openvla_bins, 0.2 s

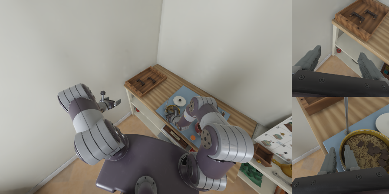R 186 136 857, -26 -24 94, 94 -27 19, 24. L -263 24 799, 17 -25 95, 97 19 -12, 94. Base. Camera 1647, 0 -59 -81

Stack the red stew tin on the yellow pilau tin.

129 124 118 128 128 128 64 128 128 128 128 128 128 255 128 128 128
